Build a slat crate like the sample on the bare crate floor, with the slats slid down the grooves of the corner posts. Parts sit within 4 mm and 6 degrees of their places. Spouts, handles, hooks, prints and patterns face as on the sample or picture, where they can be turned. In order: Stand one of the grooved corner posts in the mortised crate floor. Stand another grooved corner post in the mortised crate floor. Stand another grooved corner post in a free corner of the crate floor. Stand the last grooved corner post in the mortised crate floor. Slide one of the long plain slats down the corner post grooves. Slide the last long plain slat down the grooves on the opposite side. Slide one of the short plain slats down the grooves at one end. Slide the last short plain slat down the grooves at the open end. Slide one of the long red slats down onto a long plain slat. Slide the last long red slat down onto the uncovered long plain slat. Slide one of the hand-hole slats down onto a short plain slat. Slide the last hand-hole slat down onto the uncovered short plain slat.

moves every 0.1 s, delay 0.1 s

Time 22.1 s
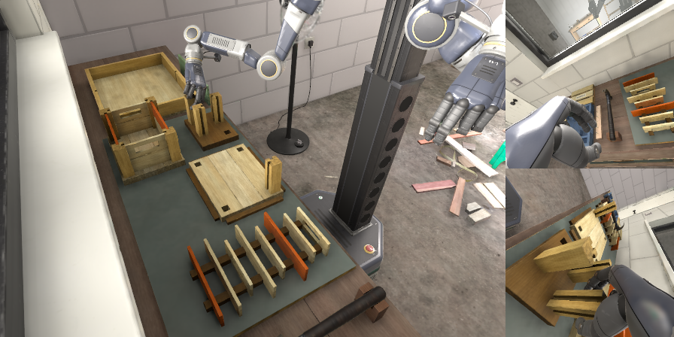C542 R435659512459588476550500414039t515519624i524572626m507573625r490540566l479539559e509628525 L580587370489599499564508577024t515473624i524434625m507434625r490460566l478461560e650598404

Rt500504500i500494500m500495500
Rt500504500i500494500m500494500
R500497500t499500500i500499500m500494500
R500489500t500505499i499498499m500498499
R500477501t500511498i499496499m500497498r500500498l500500498
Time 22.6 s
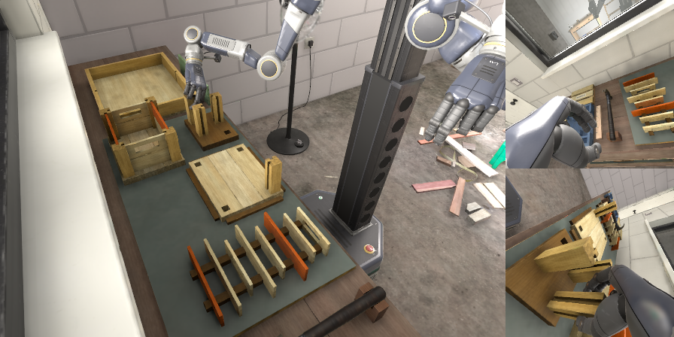C542 R435659512459588476550500414032t515520625i524567626m507566626r490540566l479539559e509628525 L580587370489599499564508577024t515473624i524434625m507434625r490460566l478461560e650598404

R501463501t501517496i499493498m499496497r500500497
R501452501m499494497l501500497e487493504
R500451500500500501500t501515497i499491498m499493498r500500497e488494520
R500455501r500500497l501501498e490493534
R502456498l500500498e489490535
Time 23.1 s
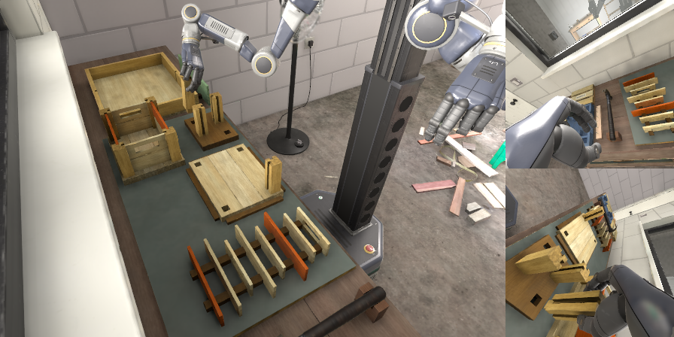C542 R435636512458588476550501414028t516524624i524567625m506567625r491540562l479539556e503625533 L580587370489599499564508577024t515473624i524434625m507434625r490460566l478461560e650598404

R504453492r500500497l500500498e487487529
R508461479t500514497l500500498e490490521
R514479463r499500497l500501498e499497512
R517492453e504502506
R518497449e504503500
